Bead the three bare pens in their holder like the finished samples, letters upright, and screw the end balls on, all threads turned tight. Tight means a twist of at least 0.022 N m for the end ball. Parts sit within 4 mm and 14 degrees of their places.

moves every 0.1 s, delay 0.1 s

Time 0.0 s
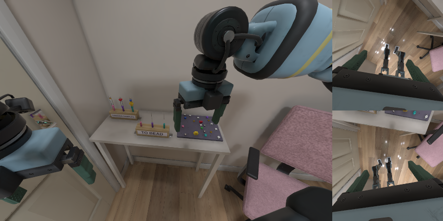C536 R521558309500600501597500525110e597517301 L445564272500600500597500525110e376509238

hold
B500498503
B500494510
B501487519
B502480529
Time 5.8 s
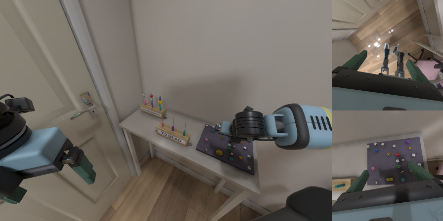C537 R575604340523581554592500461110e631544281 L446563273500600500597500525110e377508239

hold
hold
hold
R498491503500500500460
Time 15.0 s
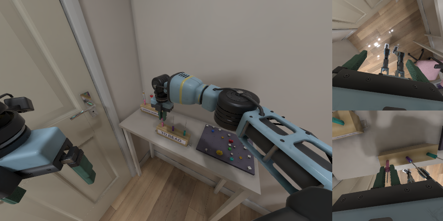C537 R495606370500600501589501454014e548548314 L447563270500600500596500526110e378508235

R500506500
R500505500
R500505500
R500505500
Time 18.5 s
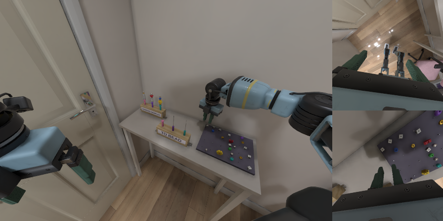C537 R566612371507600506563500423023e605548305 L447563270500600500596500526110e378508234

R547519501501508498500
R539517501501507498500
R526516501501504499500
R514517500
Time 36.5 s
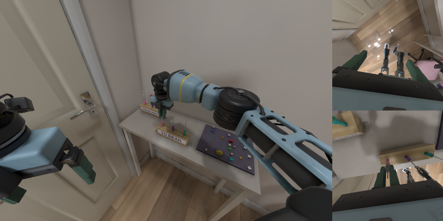C537 R495603370500600501589500454011e548547314 L447563270500600500596500526110e378508235

hold
R500500500
hold
hold
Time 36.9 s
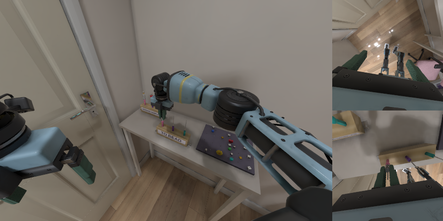C537 R495603372500600501588500453011e548547315 L446563273500600500597500525110e377508239

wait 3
R500500500500500500510
R500500500500500500508
hold
hold
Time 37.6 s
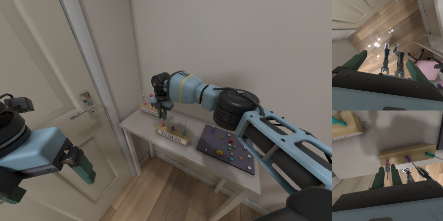C537 R495603370500600501589500454019e548547314 L447563270500600500596500526110e378508235

R500495500
R500486500
R500475500
R500466500
R506466501500502500500
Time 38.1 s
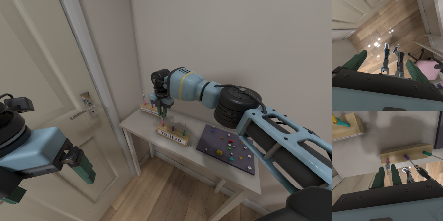C537 R495596370500600501589500454019e547542313 L447563270500600500596500526110e378508235

R519477502501505499500
R534494503502508498500
R545510505503511498500
R551520505503513498500
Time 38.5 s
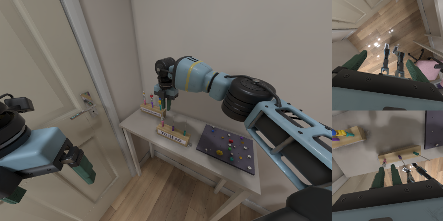C537 R506588373502600504583500445019e561539316 L446563273500600500597500525110e377508239

R552523505502513498500
R551523505502513498500
R551523505503513497500
R552522505503513497500
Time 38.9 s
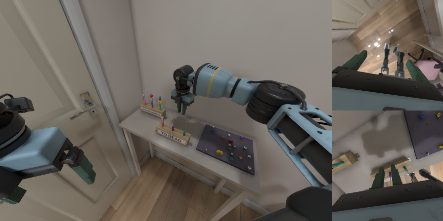C537 R527598373506600507572500431019e579544314 L447563270500600500596500526110e378508235

R552523505502513497500
R552523505502513497500
R551523505502513497500
R551523505502512497500
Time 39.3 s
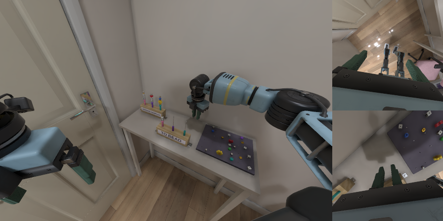C537 R550608376512599509557500418019e592548310 L447563270500600500596500526110e378508235

R551522504502512497500
R547521504502512497500
R538518503501510497500e511504495
R527516502501508497500
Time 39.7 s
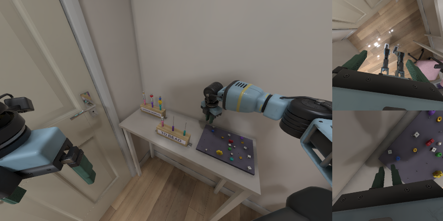C537 R571617377518598509542501409019e600552307 L447563270500600500596500526110e378508235

R515515501
R507514501
hold
R500501500
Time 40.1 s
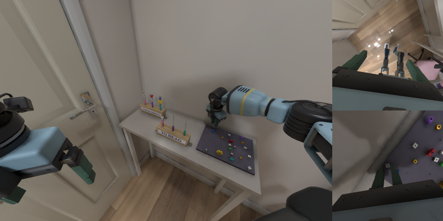C537 R577623378520598508537500407019e601553307 L447563270500600500596500526110e378508235

hold
R500500500
R500503501
R500509501
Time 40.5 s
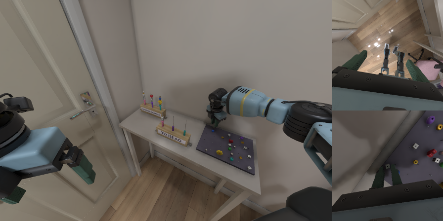C537 R577624378520598509537500407019e601554307 L447563270500600500596500526110e378508235

R501514500
R501515500
R500511500
R499506500
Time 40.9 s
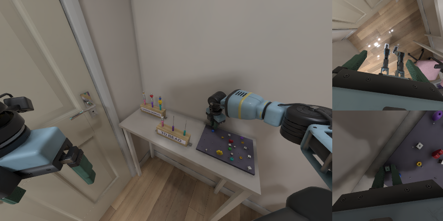C537 R577629378520598509537500407019e599556307 L447563270500600500596500526110e378508235

hold
hold
hold
R500499500500500501494
hold
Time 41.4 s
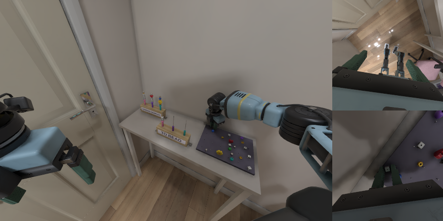C537 R577630378520598509537501407017e600556307 L447563270500600500596500526110e378508235

R500500500500500500494
R500500500500500500495
hold
hold
R500496500500500500496
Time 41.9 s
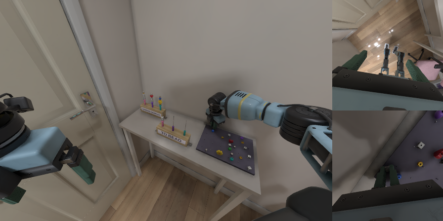C537 R577630378520598509537501407011e600556307 L447563270500600500596500526110e378508235

R500486500
R494477499500498500500
R484472498500496500500
R472471497500493499500
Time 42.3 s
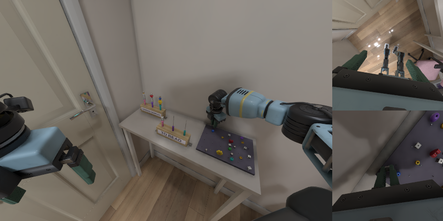C537 R575623378519598509539501408011e600553307 L447563270500600500596500526110e378508234

R459473496500490499500
R451476496500488500500
R449477496500487500500
R449478495499487500500
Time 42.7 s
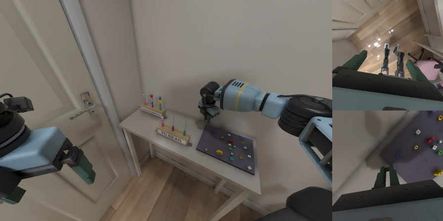C537 R557611376518598512553501415011e593548310 L447563270500600500596500526110e378508235

R449478495499487500500e473488508
R450478495500488500500e472485507
R450477495500488500500e469487507
R450478495500488500500
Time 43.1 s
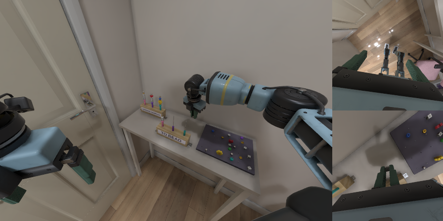C537 R535602374516597515568500426011e581543313 L447563270500600500596500526110e378508235

R449477495500487501500
R449477495500487501500
R449477495500487500500
R450479495500488500500
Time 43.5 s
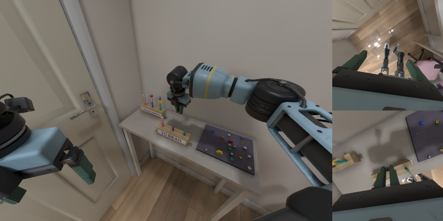C537 R514591373513598517580501439011e565538316 L446563272500600500597500525110e377508238

R453483495500488500500
R463491496501490500500
R480504498
R494511500
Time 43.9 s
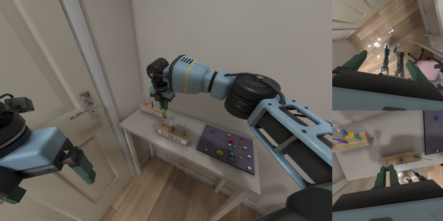C537 R496586372510598520588500453011e552537315 L446563272500600500597500525110e377508238

R500508501
hold
hold
R500501500
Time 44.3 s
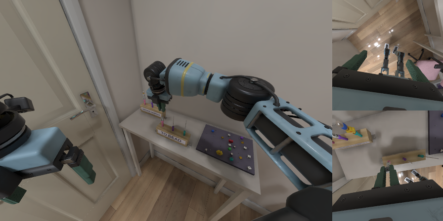C537 R494589370510597520589501454011e551538314 L447563270500600500596500526110e378508235

R500503500
R500505501
R500505500
R500505500
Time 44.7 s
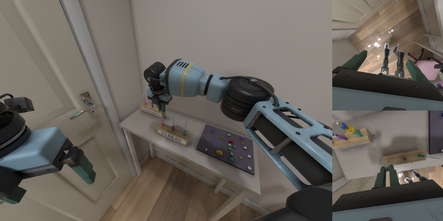C537 R495590372510597520588501452011e551539315 L446563272500600500597500525110e377508238

R500506500
R501506500
R500506500
R500505500
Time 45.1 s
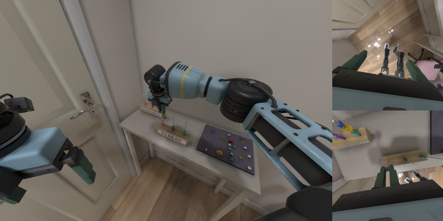C537 R495592372510597520588501453011e552540315 L446563273500600500597500525110e377508238

R500505500
R500506500
R500506500
R500506500
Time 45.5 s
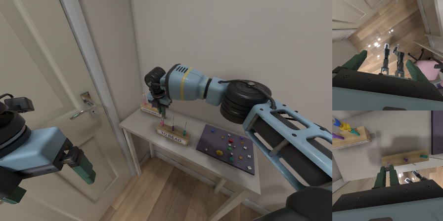C537 R495595372510597520588501452011e552541315 L446563272500600500597500525110e377508238

R500506500
R500506500
R500505500
R500505500
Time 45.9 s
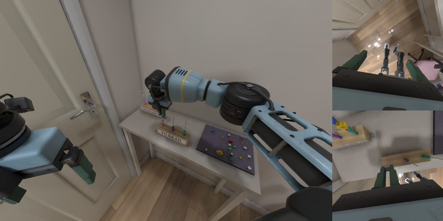C537 R495597372510598520588501453011e552542315 L446563272500600500597500525110e377508238

R500506500
R500506500
R500505500
R500503500
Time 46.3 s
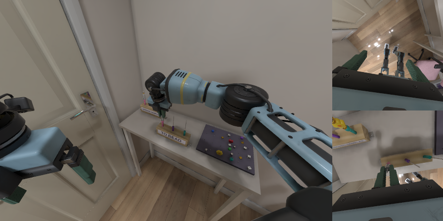C537 R495599372510597520588501453011e552543315 L446563272500600500597500525110e377508238

R500500500
hold
R500500500
hold
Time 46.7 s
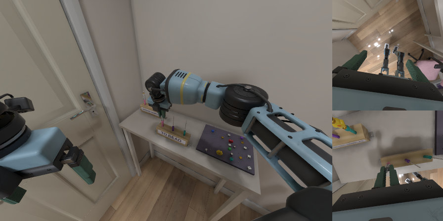C537 R495599372510597520588501453011e552543316 L446563273500600500597500525110e377508239

hold
hold
R500500500499500500510
R500500500499500500509
R500500500500500500500
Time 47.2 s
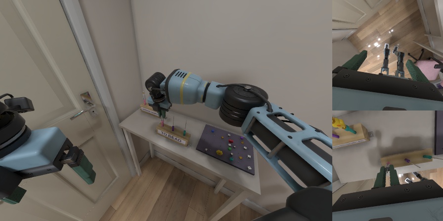C537 R495599372510598519588500453020e551543315 L446563272500600500597500525110e377508238

hold
R500495500
R500485500
R500473500
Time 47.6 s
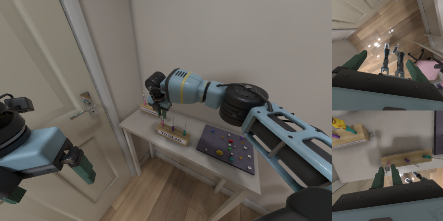C537 R495597370510598519589500454020e552543314 L447563270500600500596500526110e378508235

R501464500
R504461498
R511463494
R521472488499498500500
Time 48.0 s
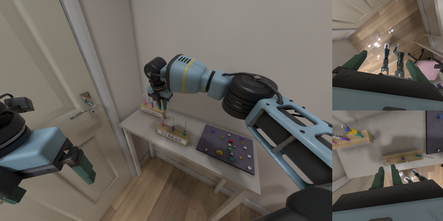C537 R498581371510598520588501452020e554534315 L446563272500600500597500525110e377508238

R532487481498493501500
R540501477497491501500
R545512475497491501500
R545519473497492501500
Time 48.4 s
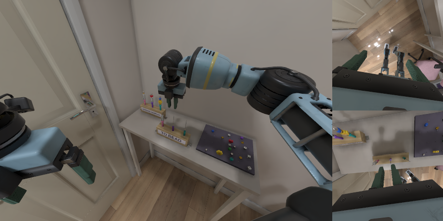C537 R513579361507598518593501463020e576534314 L446563273500600500597500525110e377508238

R545521473496492501500
R545521473496492501500
R546521473497492500500
R546521473497492500500
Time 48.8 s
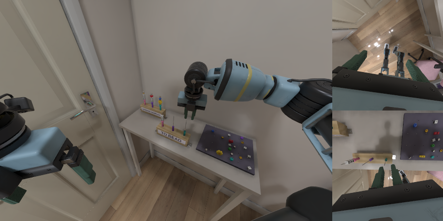C537 R533588349504599514597500474020e600539307 L446563272500600500597500525110e377508238

R545520473497492501500
R545520473496492500500e544508471
R545520473496492500500e540506469
R545519474497492500500
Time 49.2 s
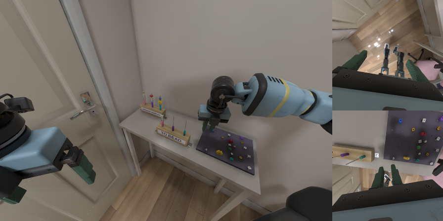C537 R552597338502599510599500486020e619543295 L446563272500600500597500525110e377508238

R545520474497492500500
R545519474497492500500
R546520473497492500500
R546520473497492500500
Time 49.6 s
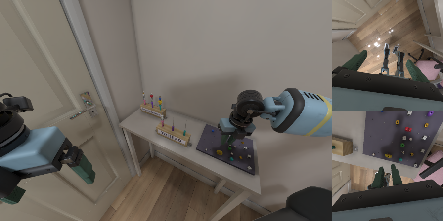C537 R572606325500600506600500500020e634548277 L447563270500600500596500526110e378508234

R546520473497492500500
R541518476497493500500
R534516480497493499500
R527517485498494499500
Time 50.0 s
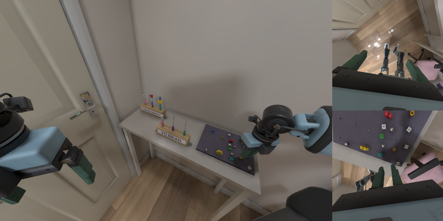C537 R590614315500600502599500511020e643549259 L447563270500600500596500526110e378508235

R518518490
R511519494
R506519496
R503515498
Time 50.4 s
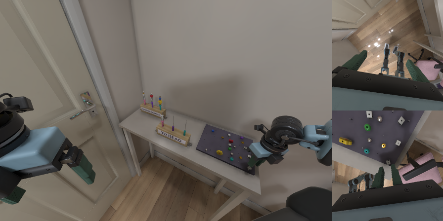C537 R595622311500600501599499514020e645549255 L447563270500600500596500526110e378508235

hold
hold
hold
hold
R500507500
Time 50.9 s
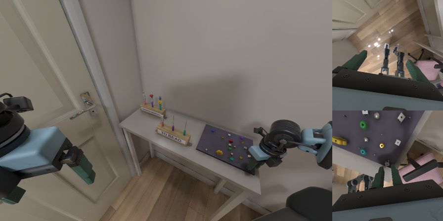C537 R596624311501600501599499514020e645549255 L447563270500600500596500526110e378508235

R500514500
R500516500
R500513500
R500508500
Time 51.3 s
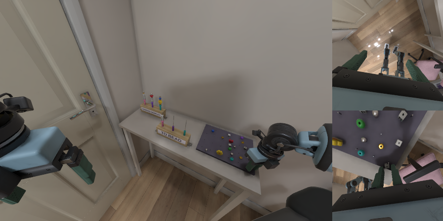C537 R596629311501600501599499514020e644550256 L447563270500600500596500526110e378508235

hold
hold
hold
R500500500500500500494
hold
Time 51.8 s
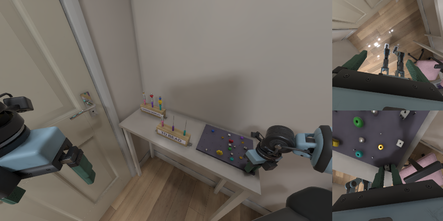C537 R596630311501600501599499514020e644550257 L447563270500600500596500526110e378508235

R500500500500500500494
hold
R500500500500500500496
hold
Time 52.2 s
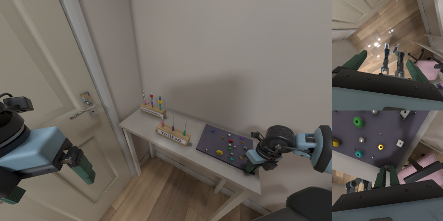C537 R596630311501600501599499514011e644550257 L447563270500600500596500526110e378508235

hold
hold
R500494500
R500484500
R494476503500501500500
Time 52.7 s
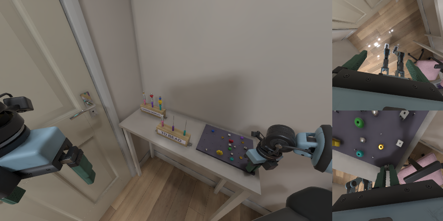C537 R596627311501600501599499514011e644550256 L447563270500600500596500526110e378508234

R485471508499503500500
R474471515499505500500
R464474521500506500500
R457477525500507500500e481496545
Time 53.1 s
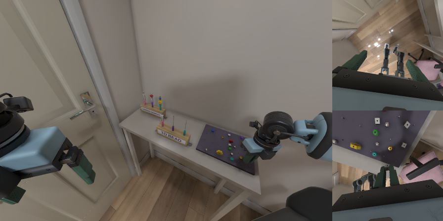C537 R585615317500600501600500507011e641550265 L447563270500600500596500526110e378508235

R456477525500508500500
R457476526500508500500
R456477524500507500500
R456476525500507500500
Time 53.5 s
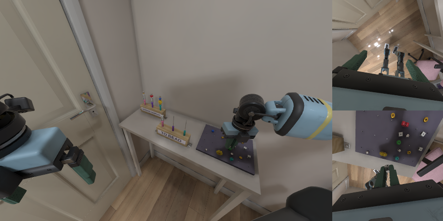C537 R566605329501600501600499494011e629547284 L446563272500600500597500525110e377508239

R456476526500508500500
R456477525500508500500e462488535
R456477525501507501500e461486531
R457476525501507501500
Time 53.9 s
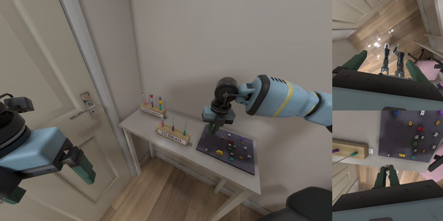C537 R547595339500600501599500484011e613542299 L447563270500600500596500526110e378508235

R457476525500508500500
R456477525500508500500
R456477525501507500500
R456477525501507500500
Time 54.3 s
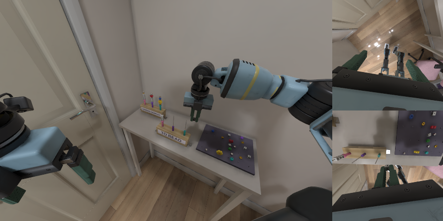C537 R528584350500600500596500473011e593537309 L447563270500600500596500526110e378508235

R456476525501508500500
R455477526501509500500
R456480526501510500500
R457488525501509501500
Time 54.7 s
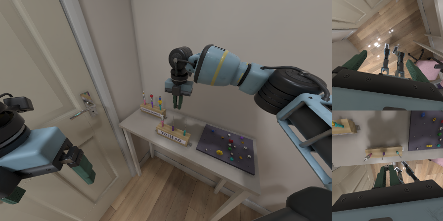C537 R508574360500600500592500460011e568532314 L447563270500600500596500526110e378508235

R461501523501507500500
R470518518501504500500
R481533512
R491537508
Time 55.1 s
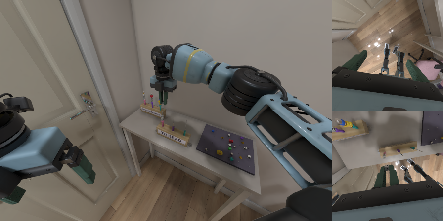C537 R495580368500600501589500454011e549535313 L447563270500600500596500526110e379508235

R497529504500500500500
R499517501
hold
hold
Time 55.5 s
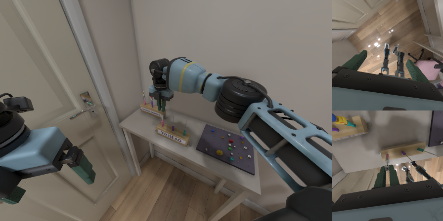C537 R494589369500600501589500454011e547540313 L447563270500600500596500526110e378508234

R501500500
hold
R500502500
R500504500
